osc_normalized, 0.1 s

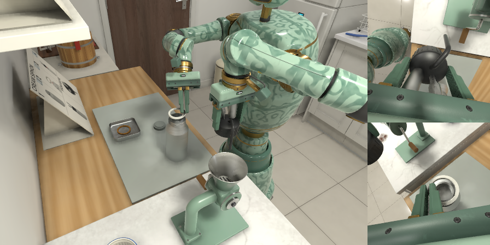R 450 225 223, 12 70 -70, 97 -24 -7, 5. L 364 368 270, -1 0 -100, 98 19 -1, 68. Base. Camera 632 846 694, -22 -74 -63, -97 26 3

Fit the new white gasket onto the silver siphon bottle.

[0.001, 0.000, -0.023, -0.004, 0.016, 0.000, 1.00, 0.000, 0.000, 0.000, 0.000, 0.000, 0.000, -0.06, 0.000, 0.000, 0.000]
